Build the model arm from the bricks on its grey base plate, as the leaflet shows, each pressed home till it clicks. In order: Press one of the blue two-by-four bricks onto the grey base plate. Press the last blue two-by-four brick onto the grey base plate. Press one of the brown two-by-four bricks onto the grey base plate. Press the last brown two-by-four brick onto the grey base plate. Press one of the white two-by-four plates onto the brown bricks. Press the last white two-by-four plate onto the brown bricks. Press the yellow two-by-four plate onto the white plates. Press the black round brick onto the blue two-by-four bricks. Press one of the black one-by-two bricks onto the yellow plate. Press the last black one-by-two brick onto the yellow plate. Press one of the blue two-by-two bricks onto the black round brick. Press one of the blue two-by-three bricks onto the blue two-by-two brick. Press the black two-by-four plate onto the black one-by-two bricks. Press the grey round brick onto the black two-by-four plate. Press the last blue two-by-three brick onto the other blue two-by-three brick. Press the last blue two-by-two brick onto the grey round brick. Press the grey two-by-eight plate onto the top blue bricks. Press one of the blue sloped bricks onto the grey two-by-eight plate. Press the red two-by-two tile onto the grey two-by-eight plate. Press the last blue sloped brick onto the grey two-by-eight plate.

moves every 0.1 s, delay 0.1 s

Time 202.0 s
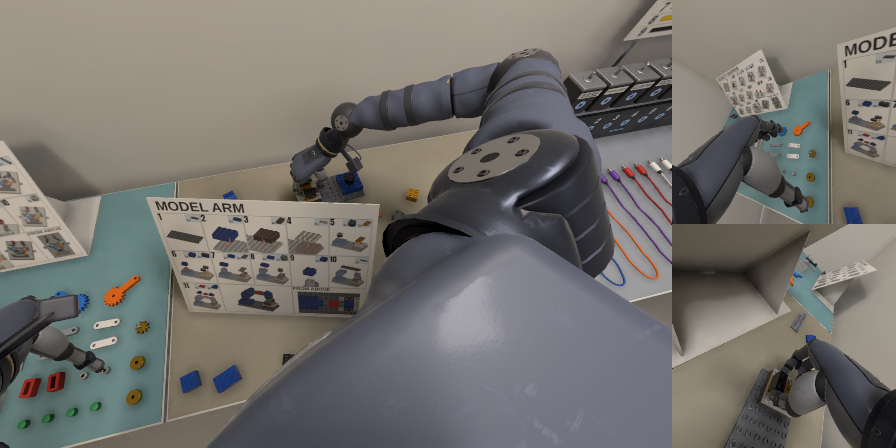C562 R483653356500600500405500469014t515527624i515568625m506545563r490542556l478541551e572569347 L406608261500600500573500431096t515512623i521394624m504394625r487393622l472396602e415617189 E454562

R499503500
R499503501
R499502501
R499502500
hold
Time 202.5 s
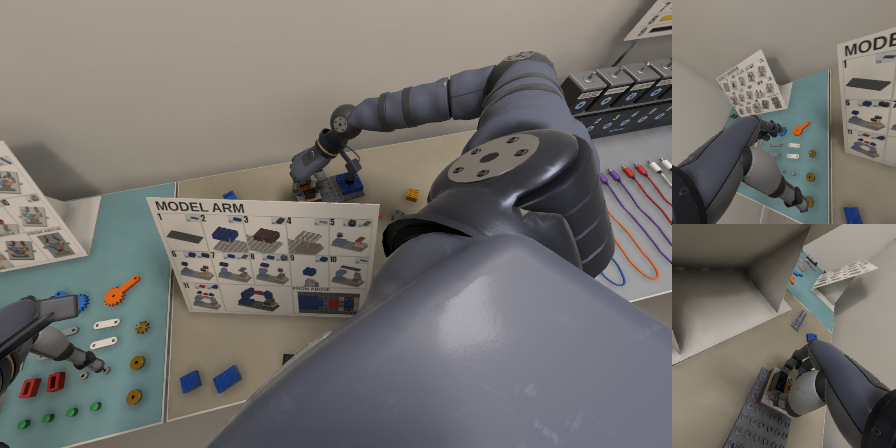C562 R482655357500600500405500469014t515527624i515568625m506545563r490542556l478541551e571570347 L406608261500600500573500431096t515512623i521394624m504394625r487393622l472396602e415617189 E454562

R500502500
hold
hold
R500499499
R499497499
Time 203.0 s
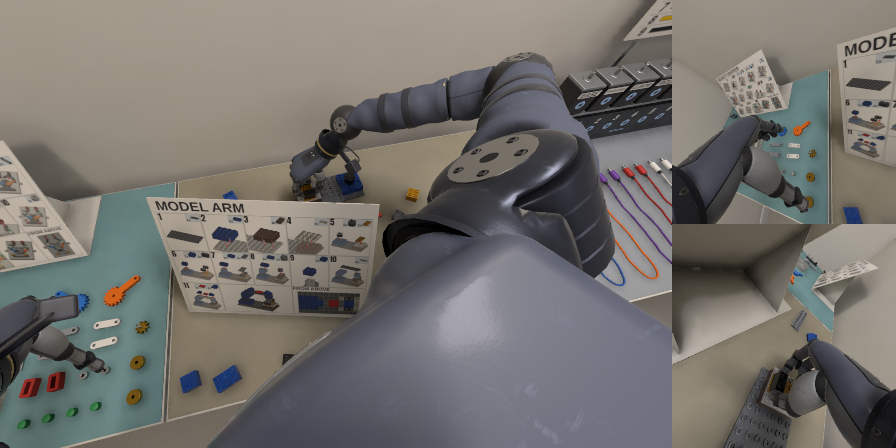C562 R482655357500600500405500469014t515527624i516568625m506545563r490542556l478541551e571570348 L406608261500600500573500431096t515512623i521394624m504394625r487393622l472396602e415618189 E454562

R499499500
R500503500
R501505499
R501505499
R501506500
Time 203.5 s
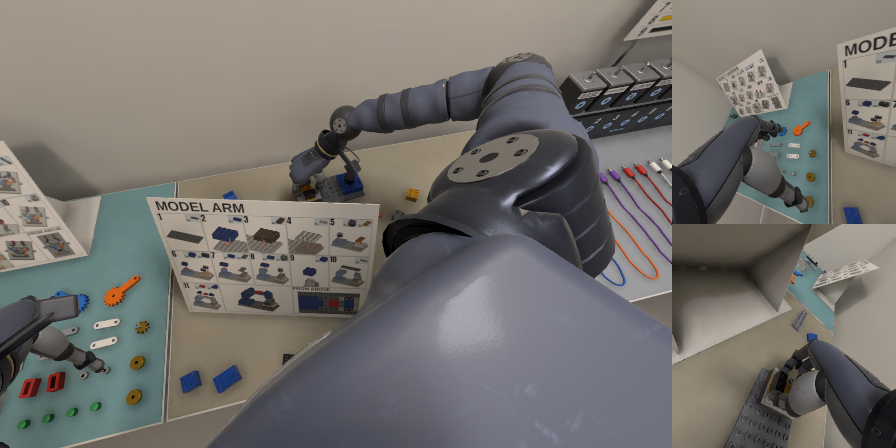C562 R482656356500600500405500469014t515527624i516568625m506545563r490542556l478541551e571570347 L406608261500600500573500431096t515512623i521394624m504394625r487393622l472396602e415617189 E454562

R501508500
R501507500
R502508500
hold
hold
